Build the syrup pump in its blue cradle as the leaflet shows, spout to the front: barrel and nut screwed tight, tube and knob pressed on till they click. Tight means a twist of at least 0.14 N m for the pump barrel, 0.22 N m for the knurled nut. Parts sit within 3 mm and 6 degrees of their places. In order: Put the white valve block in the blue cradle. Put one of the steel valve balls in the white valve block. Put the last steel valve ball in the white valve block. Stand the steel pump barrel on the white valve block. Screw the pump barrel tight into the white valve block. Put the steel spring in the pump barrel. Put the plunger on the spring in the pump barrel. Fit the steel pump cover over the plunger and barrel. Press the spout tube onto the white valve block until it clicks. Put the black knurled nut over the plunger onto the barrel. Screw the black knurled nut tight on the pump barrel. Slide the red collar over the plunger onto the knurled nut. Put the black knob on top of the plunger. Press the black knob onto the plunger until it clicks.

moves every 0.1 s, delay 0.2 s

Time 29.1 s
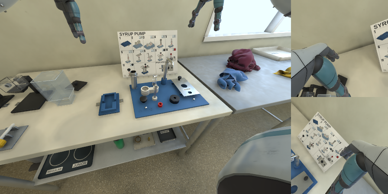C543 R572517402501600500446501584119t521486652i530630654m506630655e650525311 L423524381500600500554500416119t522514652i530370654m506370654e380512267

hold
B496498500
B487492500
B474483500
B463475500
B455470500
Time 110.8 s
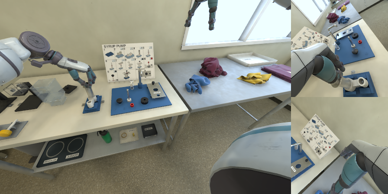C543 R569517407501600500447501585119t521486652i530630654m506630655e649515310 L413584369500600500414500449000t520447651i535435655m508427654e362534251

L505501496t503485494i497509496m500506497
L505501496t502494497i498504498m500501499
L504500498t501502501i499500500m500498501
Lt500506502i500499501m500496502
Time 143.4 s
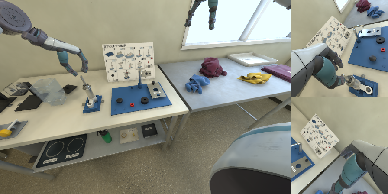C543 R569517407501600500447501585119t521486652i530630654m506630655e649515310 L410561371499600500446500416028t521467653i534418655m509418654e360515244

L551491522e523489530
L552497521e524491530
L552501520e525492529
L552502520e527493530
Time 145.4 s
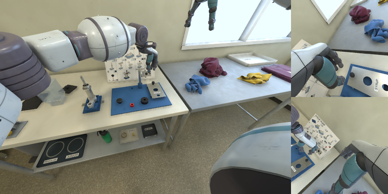C543 R569517407501600499447501585119t521486652i530630654m506630655e649515310 L510582410500600499446499416028t521467653i534418655m509418654e424523299

L504531502e503522502
L502522500
L501510500
hold
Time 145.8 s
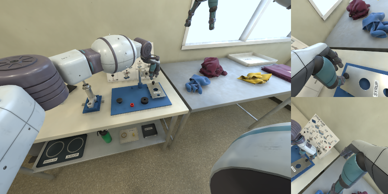C543 R569517407501600499447501585119t521486652i530630654m506630655e649514310 L514596412499600500446499416028t521467653i534418655m509418654e428535301

hold
L499500500
hold
hold
L499500500
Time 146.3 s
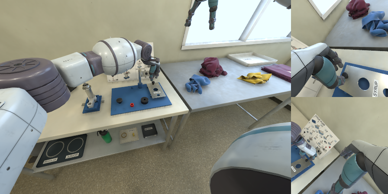C543 R569517407501600500447501585119t521486652i530630654m506630655e649514310 L514598412499600500446500416028t521467653i534418655m509418654e428537302

hold
hold
hold
L500509500
L500517500500500499500
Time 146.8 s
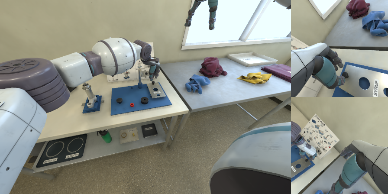C543 R569517407501600500447501585119t521486652i530630654m506630655e649514310 L513598412499600500446500416028t521467653i534418655m509418654e428537302

L500522500
L500521501e501518499
L501518500e501520499
L501513499e501516500
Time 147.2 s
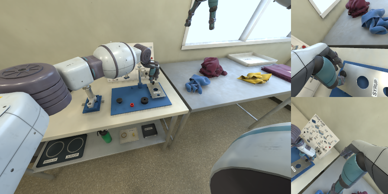C543 R569517407501600500447501585119t521486652i530630654m506630655e649514310 L513603412500600500446500416028t521467653i534418655m509418654e428541301

L500507499e500509500
Le500503500
L500500500
hold
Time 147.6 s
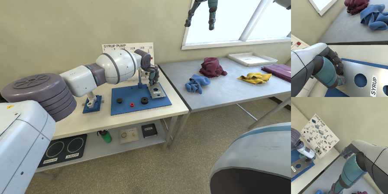C543 R569517407501600500447501585119t521486652i530630654m506630655e649514310 L513609412500600500446500416028t521467653i534418655m509418654e428548301

hold
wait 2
L501500500
hold
hold
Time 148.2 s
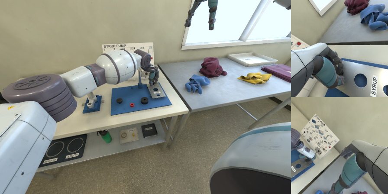C543 R569517407501600500447501585119t521486652i530630654m506630655e649514310 L513609412500600500446500416028t521467653i534418655m509418654e428548301

hold
Lt500496500i500505500m500503500
Lt500494500i500506500m500505500
Li500506500
Lt500495500i500506500m501505500
Lt500501500i500506500m501505500
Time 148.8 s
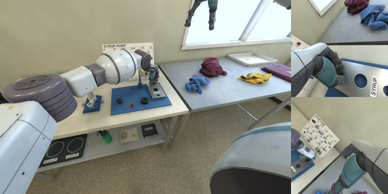C543 R569517407501600500447501585119t521486652i530630654m506630655e649514310 L514609412500600500446500416022t521464653i534421655m509420654e429548301

Lt500501500i500501500m500505500
Li500500499m500502500
Lt501486497i499507498m499503498
Lt502476493i498512496m499507496
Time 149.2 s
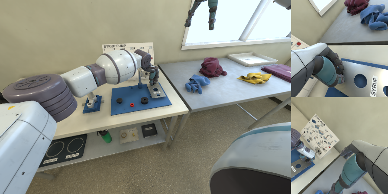C543 R569517407501600500447501585119t521486652i530630654m506630655e649514310 L514609412500600500446500416017t521463654i534426655m509426655e429548301

Li498512496m499508496
Lt502479493i498513496
hold
Lm500508497
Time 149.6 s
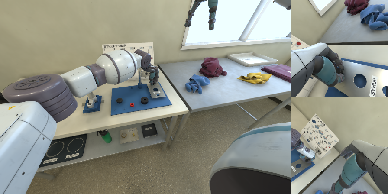C543 R569517407501600500447501585119t521486652i530630654m506630655e649514310 L514609412500600500446500416012t521459653i534426655m508427654e429548301

Lt503477492i497514495m500509496
Lt503474490i496515494m500510495
L500493500t503480494i497512496m500507497
L500482500
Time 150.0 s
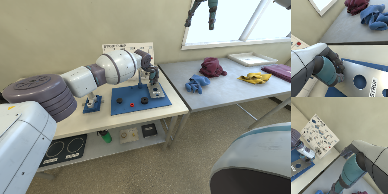C543 R569517407501600500447501585119t521486652i530630654m506630655e649514310 L514609412501600500446500416011t521459653i535427655m509427654e428548301

L499469500
L499459499t503478492i497513495e498477500
L497452499t504475491i496515494m499509496e498472500
L496447498499500500500t504473490i496516494m499510496e498471499
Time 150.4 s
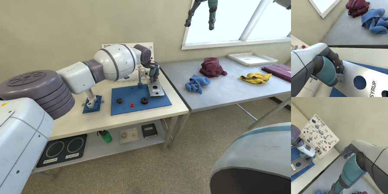C543 R569517407501600499447501585119t521486652i530630654m506630655e649514309 L513601412500600500446500416011t521459653i535427655m509428654e428545301

L493446498t504472489i496517493m499511495e497473498
L489446498e495473497
L483448496499501500500m500510496e491472495
L476451494e486465492
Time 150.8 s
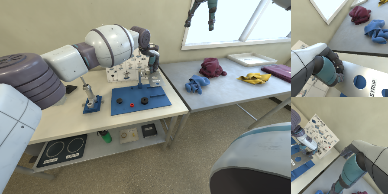C543 R569518407501600500447501585119t521486652i530630654m506630655e649515310 L511580411500600500446500416010t521458653i534427655m508428653e426534301

L468458493e480467488
L459469491e473481487
L452479490499500499500e466494484
L447494488e464509485
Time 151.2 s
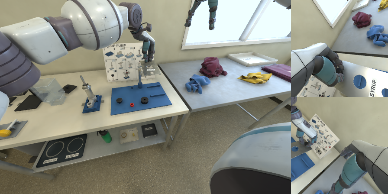C543 R569517407501600500447501585119t521486652i530630654m506630655e649515310 L500560409500600500445500416010t521458653i534427655m509428653e420521297

L446498489498500500500e465508483
L446499489e466508481
L447498488e467506480
L447501487e468505479
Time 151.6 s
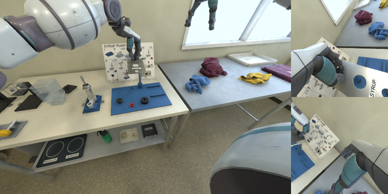C543 R569517407501600500447501585119t521486652i530630654m506630655e649515309 L478557404500600499445500416010t521458653i534427655m509428653e405521290

L446499488e471504480
L446498488498501499500e474505481
L447499488e475505480
L446501488e476505480
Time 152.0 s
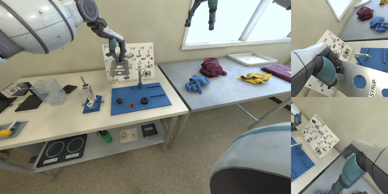C543 R569517407501600500447501585119t521486652i530630654m506630655e649515310 L455557399500600499445499416010t521458653i534427655m509428653e391524282

L447500488e478505481
L447497489e480503481
L447499488e481504480
L448499488e483503482
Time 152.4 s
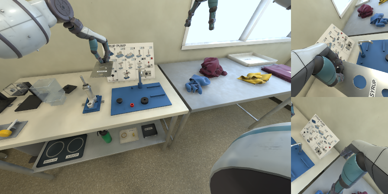C543 R569517407501600500447501585119t521486652i530630654m506630655e649514310 L433557394501600498445499417010t521458653i534427655m509428653e380526273

L452500489e486503485
L456502490e488504487
L466505493e491504489
L480512495
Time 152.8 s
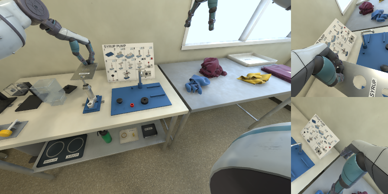C543 R569517407501600500447501585119t521486652i530630654m506630655e649515310 L409557389502600498445499417010t521458653i534427655m509428653e371528263

L492512498499500500500
hold
hold
hold
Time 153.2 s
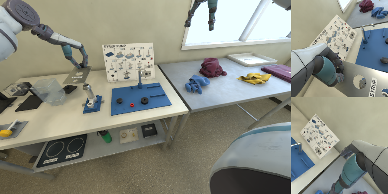C543 R569517407501600500447501585119t521486652i530630654m506630655e649515310 L404562388502600497445499417010t521458653i534427655m509428653e369531261

L500499499499500500500
hold
hold
L499504501498498498500
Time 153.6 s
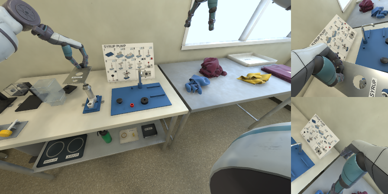C543 R569517407501600500447501585119t521486652i530630654m506630655e649515310 L404562388502600497445498417010t521458653i534427655m509428653e369531262

L499509500497495496500
L499517500
L500523500t505472489i497518493m500509496
L500528500e498513498
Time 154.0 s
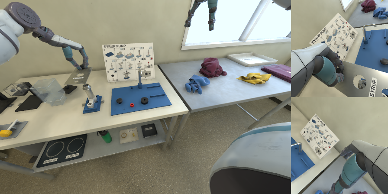C543 R569517407501600499447501585119t521486652i530630654m506630655e649515310 L404565387505600495448498415010t521458653i534427655m509428653e369532262

L500528499e497512496
L500522498502500500500e494511492
L501514498503500500500
L500506498502500500500
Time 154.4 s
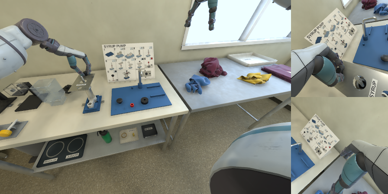C543 R569517407501600499447501585119t521486652i530630654m506630655e649515310 L404576387505600495448498414010t521458653i535427655m509428653e368538260

L501501499501500500500
hold
hold
L500499497504498500500
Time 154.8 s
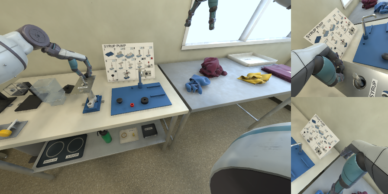C543 R569517407501600500447501585119t521486652i530630654m506630655e649514310 L404578387505600498448501414010t521458653i535427655m510428653e366540258

L500498495508497500500
L499498495507498499500
hold
L500500501
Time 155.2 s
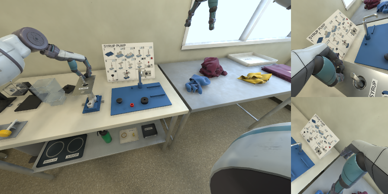C543 R569517407501600499447501585119t521486652i530630654m506630655e649514309 L404578386504600506451507413010t521458653i535427655m510428653e364541254

L501502503
L501502503498500500500
L500502502497500500500
L499504501496500499500
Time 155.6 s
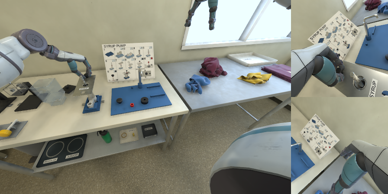C543 R569517407501600499447501585119t521486652i530630654m506630655e649514309 L404579387505600507451509413010t521458653i535427655m510428653e363542253

L499507501494500499500
L499510502493500499500
L501511502493500499500t506472489i495519493m499509497
L500509501495500499500
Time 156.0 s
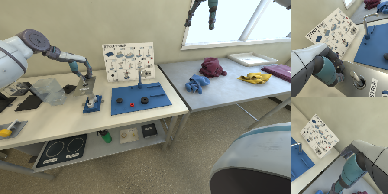C543 R569517407501600500447501585119t521486652i530630654m506630655e649514310 L404581387506600500451503413010t521458653i535427655m510428653e365543256

L500505500
hold
hold
hold
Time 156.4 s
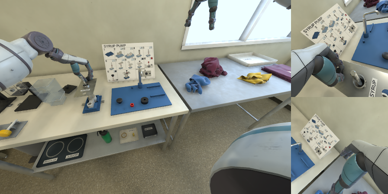C543 R569517407501600499447501585119t521486652i530630654m506630655e649514309 L404585387507600495451499413010t521458653i534427655m509428654e367543259

hold
L500500500t504478493i497514495m500506498
Lt501492498i499505498m500502499
Lt500501500i500499500m500499500
hold
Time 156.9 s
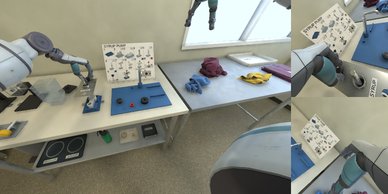C543 R569517407501600499447501585119t521486652i530630654m506630655e649514310 L404585387507600495451499413011t521459653i534427655m509428654e367544259

Li500499500m500499500
Lt500500499m500499500
Lt500502500i499498500m500497500
Lt500506499i499492499m500492500
Lt500507500i499492499m500490501
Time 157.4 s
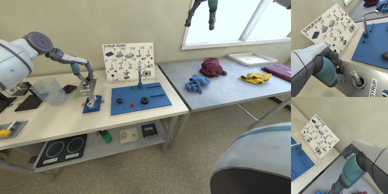C543 R569517407501600500447501585119t521486652i530630654m506630655e649514310 L404585387507600495451499413015t521461653i535424655m509427653e367543259

Lt500504500
Lt500500501i500499500m500498501
Li500502500m500501500
Lm500502500
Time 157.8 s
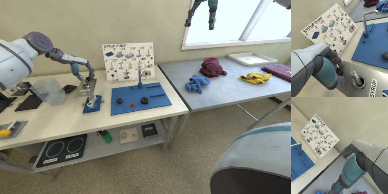C543 R569517407501600500447501585119t521486652i530630654m506630655e649514310 L404585387507600495451499413029t521466653i534417655m509417655e367543259

hold
L500498500
L500488500e500491500
L502477501e501485501
L510468502501501500500e503482505
L521467505501503501500
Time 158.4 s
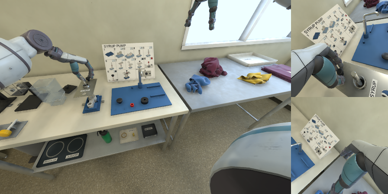C543 R569517407501600499447501585119t521486652i530630654m506630655e649515310 L404582387507600495451499413026t521466654i534419654m509419654e367542259

L534471508500504501500
L545478511500505501500
L552486513501506501500e520490523
L553489513501506501500e522490524
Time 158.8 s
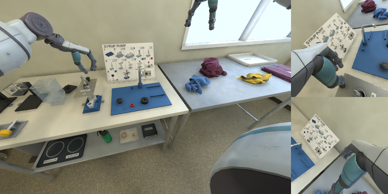C543 R569517407501600500447501585119t521486652i530630654m506630655e649514310 L414569390506600495447499415026t521466654i534419654m509419654e370535263

L553492513501506501500e524492525
L553495512501506501500e525494524
L554497512501506501500e526495523
L554496513502506501500e527496523
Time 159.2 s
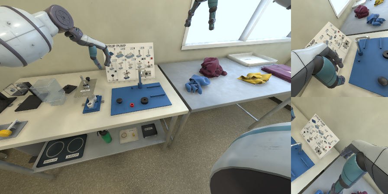C543 R569517407501600499447501585119t521486652i530630654m506630655e649514310 L436565395504600496440499420026t521466654i534419654m509419654e379532273

L554499513502506501500e530497525
L554498513502506501500e531496523
L553497513502506501500e533496523
L552500512501506501500e534498521
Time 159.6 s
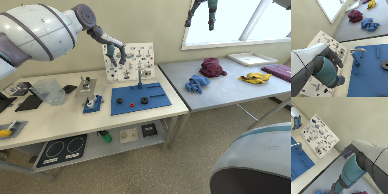C543 R569517407501600499447501585119t521486652i530630654m506630655e649515310 L459564401502600497433500426026t521466654i534419654m509419654e391530283

L547501511501505501500
L541502510501504501500
L531506507501503501500e522495511
L522507505501502500500e514490506
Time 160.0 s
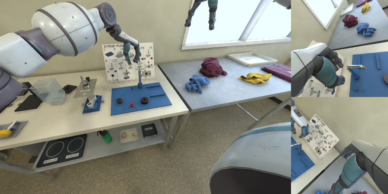C543 R569517407501600499447501585119t521486652i530630654m506630655e649514310 L480563405500600499427499431026t521465654i534419654m509419654e406528292

L511504502e505491501
L503502501e501497500
Le499500499
L499501500
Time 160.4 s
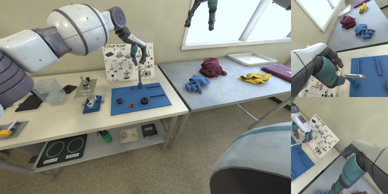C543 R569517407501600500447501585119t521486652i530630654m506630655e649515310 L488566407500600499425500433026t521465654i534419654m509419654e413526295

hold
L500502500
L500509500
L500518500
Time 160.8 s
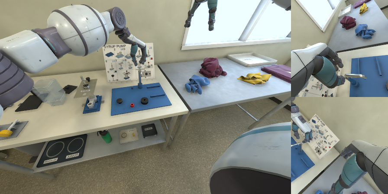C543 R569518407501600500447501585119t521486652i530630654m506630655e649515310 L488566407500600499425500433026t521465654i534419654m509419654e413526295

L499527500
L499530500
L500529500
L500524500501500500500e497510500
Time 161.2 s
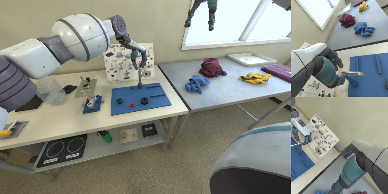C543 R569518407501600500447501585119t521486652i530630654m506630655e649515310 L487575408500600499426500433026t521465654i534419654m509419654e412530295

L500519500
L499513500
L500507500
L500503500
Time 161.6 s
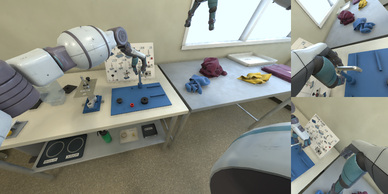C543 R569517407501600499447501585119t521486652i530630654m506630655e649515310 L488584407500600500425500433026t521465654i534419654m509419654e411535295

hold
hold
Lt500496500i500503500m500503500
Lt500494500i500505500m500505500
Lt500494500
